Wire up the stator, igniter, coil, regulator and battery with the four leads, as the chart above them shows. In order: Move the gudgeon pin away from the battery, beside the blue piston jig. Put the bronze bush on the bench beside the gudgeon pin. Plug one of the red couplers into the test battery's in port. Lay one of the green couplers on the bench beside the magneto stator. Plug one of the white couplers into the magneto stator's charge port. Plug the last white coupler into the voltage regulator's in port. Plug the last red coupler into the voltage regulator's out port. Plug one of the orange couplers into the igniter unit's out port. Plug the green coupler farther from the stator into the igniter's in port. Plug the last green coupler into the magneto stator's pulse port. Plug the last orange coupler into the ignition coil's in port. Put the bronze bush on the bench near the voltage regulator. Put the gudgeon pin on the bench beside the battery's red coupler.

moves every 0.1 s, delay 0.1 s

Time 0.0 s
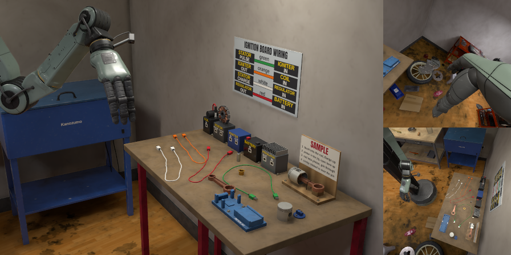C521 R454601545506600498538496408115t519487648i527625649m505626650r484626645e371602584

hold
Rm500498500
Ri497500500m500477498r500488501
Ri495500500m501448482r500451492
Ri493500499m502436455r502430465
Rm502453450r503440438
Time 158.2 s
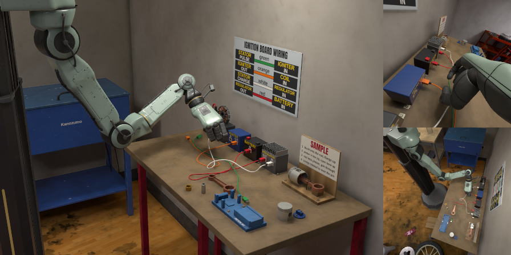C521 R530673667530595509539497408013t522534629i523579630m508552590r486548580e433656642

R503488467502501502500t500490500i499510500
R505487457502501503500t498489504i498510504
R506490452502500504500t497489510i498508508
R507492451501500504500t496493509i498506508
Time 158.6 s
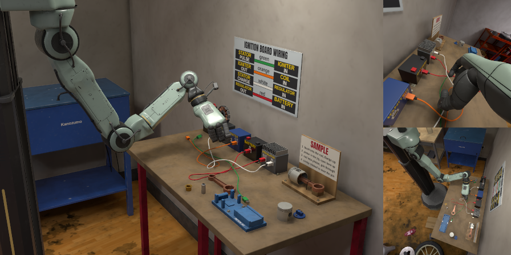C521 R532668650526596512538501408032t521521633i521592635m508552590r486548580e435657635

R508493451501501504500t497496505i499504505
R508494452501501505500
R508495452500500506500t499500501
R508496451500500506500t502500500
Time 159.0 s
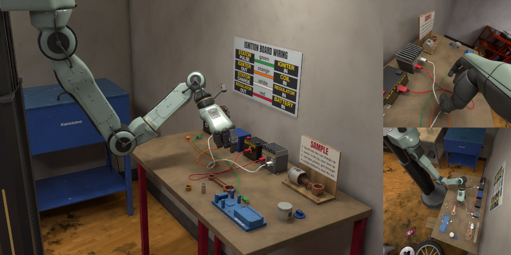C521 R535666629518597514538506408038t518517639i520596640m508552590r486548580e440656627

R508497451500500507500
R507498451499500508500
R507500451499500509500
R506503451500500509500
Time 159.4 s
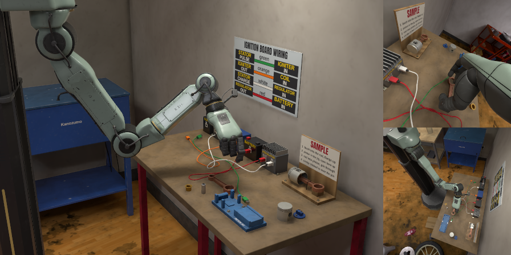C521 R537665607506599514537511408038t520517638i520596640m508552590r486548580e447653619

R505507452501500509500
R503513455501499510500
R500520464501499511500
R497524475501499511500
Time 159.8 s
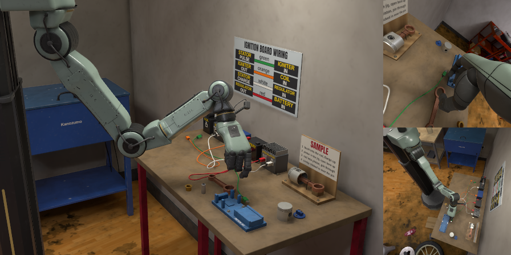C521 R538671587490598517536520409038t520517638i520596640m508552590r486548580e453649610

R496523487500500509500
R497517495500500506500
R498509499
hold
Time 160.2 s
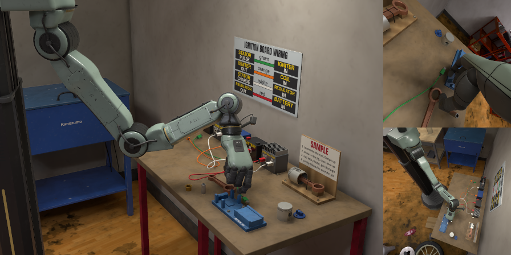C521 R536679584480596518534524409038t520517638i520596640m508552590r486548580e454649608

hold
hold
R499501501499496503500
R499503502497491506500
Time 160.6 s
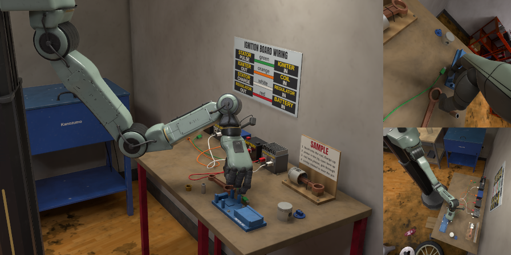C521 R535679584478596517536524410038t520517638i520596640m508552590r486548580e454649608

R499503503496489507500
R498503503496490507500
R497503502497490507500
R497504502497490507500
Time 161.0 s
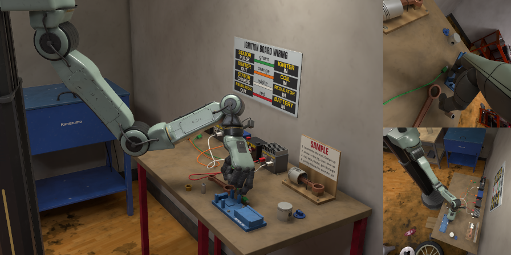C521 R534680584466594507547524415038t520517638i520596640m508552590r486548580e455648610

R498507502496493507500
R499510502496497506500
R500509501
R501506499
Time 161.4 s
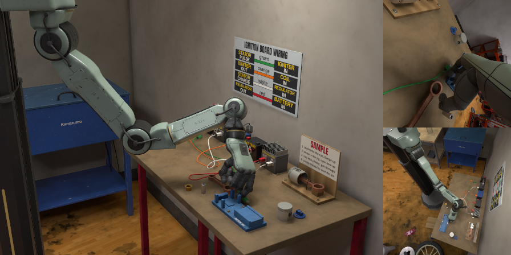C521 R533684585458591500551524417038t520517638i520596640m508552590r486548580e456647611

R500503498
R500500499500500500500
hold
hold
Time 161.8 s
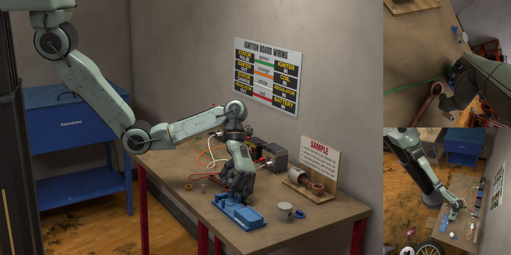C521 R533684584458591500551524417038t520517638i520596640m508552590r486548580e456647611

R503501494
R506501489
R509500491
R510501496
